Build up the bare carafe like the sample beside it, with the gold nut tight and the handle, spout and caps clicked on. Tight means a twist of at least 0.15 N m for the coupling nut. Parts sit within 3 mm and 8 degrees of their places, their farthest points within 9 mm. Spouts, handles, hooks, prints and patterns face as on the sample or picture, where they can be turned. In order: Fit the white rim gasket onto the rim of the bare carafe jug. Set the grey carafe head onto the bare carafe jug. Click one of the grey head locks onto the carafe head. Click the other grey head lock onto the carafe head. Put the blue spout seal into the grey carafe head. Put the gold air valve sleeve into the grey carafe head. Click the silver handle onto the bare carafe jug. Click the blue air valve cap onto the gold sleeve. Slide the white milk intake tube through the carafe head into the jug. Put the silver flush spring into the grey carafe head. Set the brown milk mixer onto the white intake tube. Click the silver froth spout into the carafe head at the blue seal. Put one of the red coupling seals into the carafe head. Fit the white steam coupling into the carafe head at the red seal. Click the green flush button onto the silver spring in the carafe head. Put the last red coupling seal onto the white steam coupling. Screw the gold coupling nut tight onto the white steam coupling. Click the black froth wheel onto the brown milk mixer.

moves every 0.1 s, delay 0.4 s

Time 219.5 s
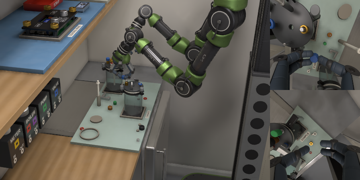C530 R501731759500600500581500559024t500479629i512520630m488520631e584723750 L488737699507600499401508511010t500514629i512487630m488487631e563721654

L502504489499498499500
L501507496
L500507498
hold
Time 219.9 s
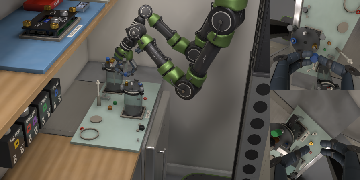C530 R501731759500600500581500559024t500479629i512520630m488520631e584723750 L491728687507600500400507501010t500515629i512487630m488487631e564722650

L501502499
hold
hold
hold
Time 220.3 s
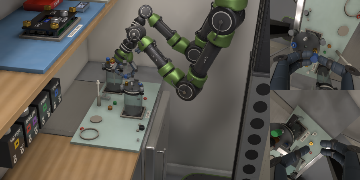C530 R500731759500600500581500559024t500479629i512520630m488520631e584723750 L491729684508600500400508500010t500515629i512487630m488487631e565722649

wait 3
L501501500
L502503500
L502505500500500499500t500497499m500504498
L502507500
L502507499
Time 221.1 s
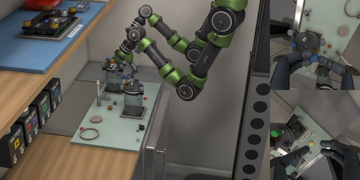C530 R500731759500600500581500559024t500479629i512520630m488520631e584723750 L491730684508600500400508500010t500515629i512487630m488487631e565723649

L501507499
L501507499
L501507499
Lt500498500m500503499
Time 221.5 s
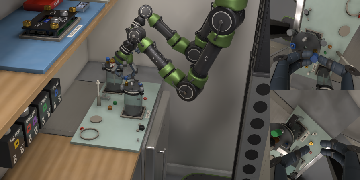C530 R501731759500600500581500559024t500479629i512520630m488520631e584723750 L491731684509600500400509500010t500515629i512487630m488487631e565723649

Lm500502499
hold
Lm500503499
hold
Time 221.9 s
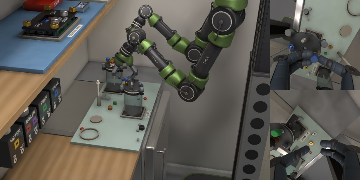C530 R501731759500600500581500559024t500479629i512520630m488520631e584723750 L491734684509600500400509500010t500515629i512487630m488487630e567723648

Lt500498499
L500499500t500499500i500501500m500501500
Lt500501500i500499500m500499500
L500498500t500502500i500498500m500498500
L501498499t500504500i500497500m500497500
L501494499t500505500i500496500m500496500
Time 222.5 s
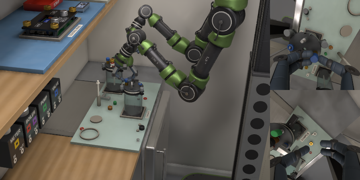C530 R501731759500600500581500559024t500479629i512520630m488520631e584723750 L491734684509600500400509500011t500515629i512487630m488487631e567723648

L501489499t500503500i500496500m500496500
L501487500
L501487500
L501491500
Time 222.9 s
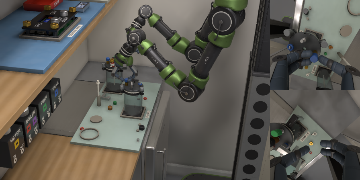C530 R500731759500600500581500559024t500479629i512520630m488520631e584723750 L491734684509600500400509500014t500517630i512485631m488485631e567723648

hold
L506498499
L512500499
L515501499
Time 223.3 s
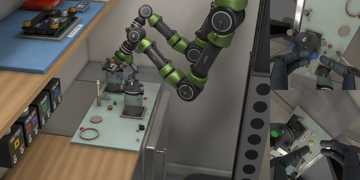C530 R500731759500600500581500559024t500479629i512520630m488520631e584723750 L491731684509600500400509500021t500520630i512482631m488481631e565723649

L514501499501500501500
L510500500
hold
hold
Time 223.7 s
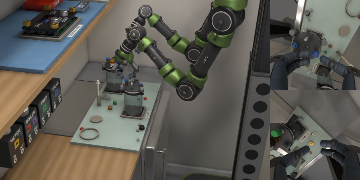C530 R500731759500600500581500559024t500479629i512520630m488520631e584723750 L492730684509600500400509500021t500520630i512482631m488481631e565723649

hold
L501504499
L501508499
L501512499
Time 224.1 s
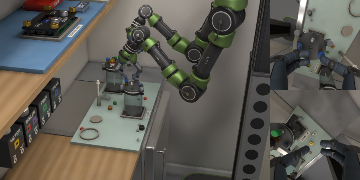C530 R501730759500600500581500559024t500479629i512520630m488520631e584723750 L496730684508600500400508500021t500520630i512482631m488481631e568724648

L502515499
L502517499t500502502
L503519499t500504504
L504518499
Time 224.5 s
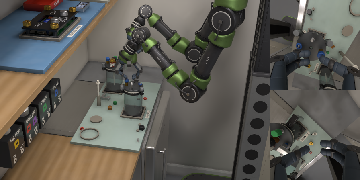C530 R501730759500600500581500559024t500479629i512520630m488520631e584723750 L496731685508600501400508500020t500519628i512482631m488481631e569724648

L505515499499500497500t500507507
L506507499t500508509
L506498499t500510510
L506491499t500510511
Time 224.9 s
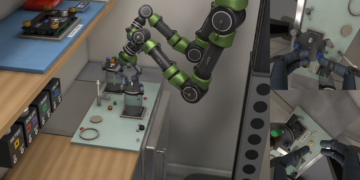C530 R501730759500600500581500559024t500479629i512520630m488520631e584722750 L495733685506600501400506500017t500515624i512482631m488481631e570724647

L505488499t500510509
L503490499
hold
L501496499t500498498
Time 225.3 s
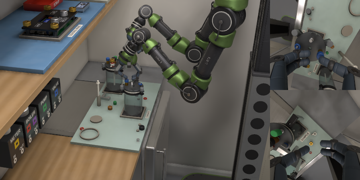C530 R501731759500600500581500559024t500479629i512520630m488520631e584723750 L495731685507600500400507499020t500518627i512482631m488481631e569724647

Lt500495496
Lt500494495
hold
R500498497 L502498496
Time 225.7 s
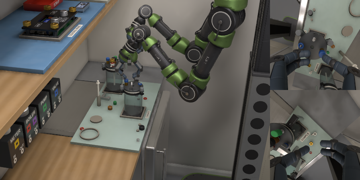C530 R500731759500600500581500559024t500479629i512520630m488520631e584723750 L496729685509600500400509500028t500526635i512482631m488481631e568724648

R498494494 L502496490500499500500
R494491484 L504496478500496500500
R487490470 L506499463500494501500
R480491454501500499500 L508505449500492501500
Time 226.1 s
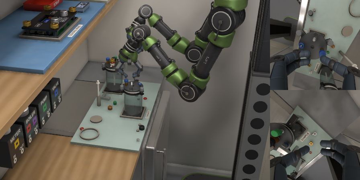C530 R501730759500600500581500559024t500479629i512520630m488520631e584723750 L496728684509600500400509500022t500521630i512482631m488481631e568724648

R473494443 L510513439500490501500
R467497437501500499500 L510522436500489500500
R462500436501500499500 L510531437500488500500
R458504438501500499500 L510538441500488500500
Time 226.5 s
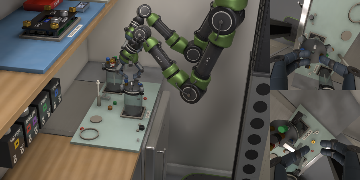C530 R498728754500600500581500559024t500479629i512520630m488520631e582722749 L497728677508600500400508495022t500520630i512482631m488481631e569724646

R455507441501500499500 L510544446499489500500
R453510444501500499500 L510547448499489500500
R450511447501500499500 L509548449499489500500
R450511450501500499500 L508548449499489501500
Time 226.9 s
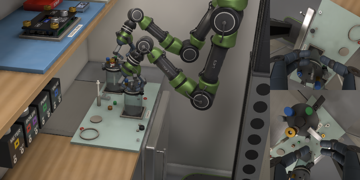C530 R487727734502600502581497559024t500479629i512520630m488520631e574719743 L500735657508600502402508483022t500520630i512482631m488481631e579727638

R452511453501500499500 L508547449499489501500
R458511459 L507544453499490501500
R465510467 L506540459500492501500
R475509476 L505534471500494500500
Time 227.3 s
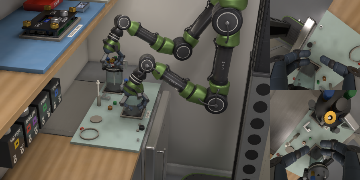C530 R471731716504600503581495559024t500479629i512520630m488520631e563712735 L503750640508600503405509471022t500520630i512481631m488481631e592729633

R485509486 L504526483
R493508494 L503518492
R497505499500500500500 L502511497
R500503500 L501506499499500501500
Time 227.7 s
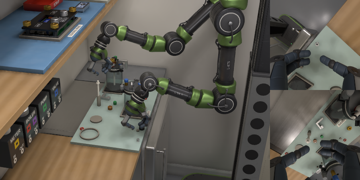C530 R458734702506600504581493559025t500479629i512520630m488520631e551702728 L505765625507600504408508461022t500520630i512481631m488481631e600728633

hold
hold
R501500501
hold
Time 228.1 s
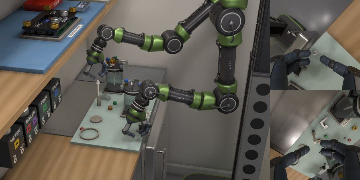C530 R455737699506600504580493559025t500479629i512520630m488520631e548699726 L505771622508600504409509459022t500520630i512481631m488481631e602728633

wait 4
R502499501 L501499501
R502499502 L501499502
hold
hold
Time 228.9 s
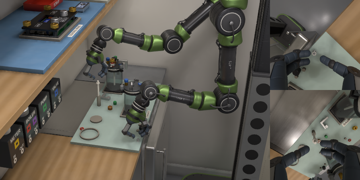C530 R454737699506600504580493559025t500479629i512520630m488520631e548698726 L505771621507600503409508459022t500520630i512481631m488481631e603728633

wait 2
R501506501
R501512502
R501518502
R501519501
